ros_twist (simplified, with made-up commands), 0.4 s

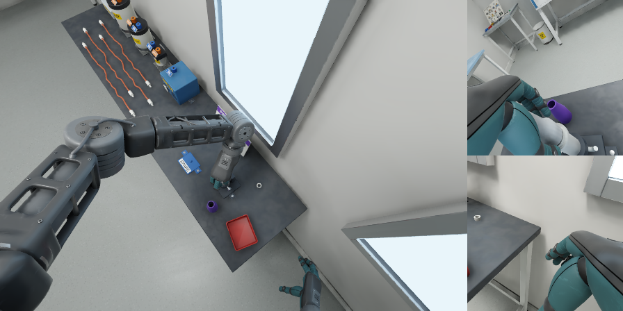R 178 -200 67, 17 38 -91, 91 -42 0, 96, tips 15 -12 123, 21 106 124, 4 106 125, -13 107 122. L 421 114 158, 1 -3 -100, 98 -19 1, 45, tips 15 -18 124, 23 -77 125, 6 -78 125, -10 -40 66. Base. Camera 214 15 933, 35 10 -93, 27 -96 0

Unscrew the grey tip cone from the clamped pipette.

right_twist: {linear: {x: 0.000, y: 0.000, z: 0.000}, angular: {x: 0.00, y: 0.00, z: 0.00}}
right_gripper: {position: 0.096}
right_thumb: {thumb_x: 0.000, thumb_y: 0.000, thumb_z: 0.000}
right_index: {index_x: 0.000, index_y: 0.000, index_z: 0.000}
right_middle: {middle_x: 0.000, middle_y: 0.000, middle_z: 0.000}
right_ring: {ring_x: 0.000, ring_y: 0.000, ring_z: 0.000}
left_twist: {linear: {x: 0.000, y: 0.001, z: 0.001}, angular: {x: 0.00, y: -0.02, z: -1.27}}
left_gripper: {position: 0.032}
left_thumb: {thumb_x: 0.000, thumb_y: -0.006, thumb_z: 0.000}
left_index: {index_x: 0.000, index_y: 0.014, index_z: 0.000}
left_middle: {middle_x: 0.000, middle_y: 0.012, middle_z: 0.000}
left_ring: {ring_x: 0.000, ring_y: -0.002, ring_z: 0.001}
cmd_vel: {linear: {x: 0.000, y: 0.000}, angular: {z: 0.000}}
